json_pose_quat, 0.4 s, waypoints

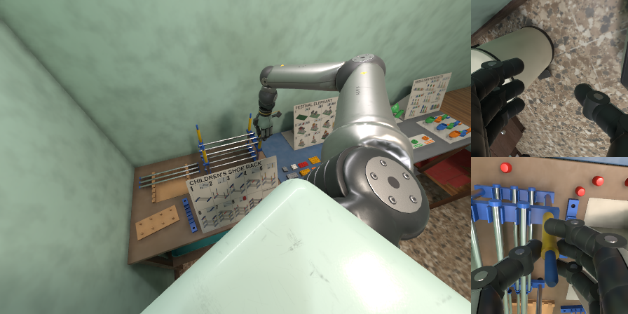R 471 -551 1029, -2 1 -100, -97 22 2, 10, tips 0 -15 144, 23 4 144, 0 14 144, -23 5 144. L -193 315 524, -32 25 -91, 50 -77 -39, 50, tips 0 34 145, 23 -33 147, 0 -33 147, -23 -33 147. Base. Head -41 52. Camera 109 -52 1616, 47 -41 -78, -66 -75 0
{"right": {"position": [0.471, -0.551, 1.029], "rotation": [0.004, 0.623, -0.782, -0.010], "gripper": 0.010, "thumb": [0.000, -0.015, 0.144], "index": [0.023, 0.004, 0.144], "middle": [0.000, 0.014, 0.144], "ring": [-0.023, 0.005, 0.144]}, "left": {"position": [-0.193, 0.315, 0.524], "rotation": [0.173, -0.934, -0.290, 0.120], "gripper": 0.050, "thumb": [0.000, 0.034, 0.145], "index": [0.023, -0.033, 0.147], "middle": [0.000, -0.033, 0.147], "ring": [-0.023, -0.033, 0.147]}, "base": [0.000, 0.000, 0.000], "head": [-0.722, 0.901]}

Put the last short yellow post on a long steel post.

{"right": {"position": [0.470, -0.551, 1.027], "gripper": 0.000, "thumb": [0.000, -0.019, 0.146], "middle": [0.000, -0.003, 0.137], "ring": [-0.023, 0.004, 0.144]}, "left": {"position": [-0.192, 0.316, 0.524], "rotation": [0.169, -0.934, -0.289, 0.121], "thumb": [0.000, 0.035, 0.145]}, "base": [0.000, 0.000, -0.001], "head": [-0.721, 0.900]}
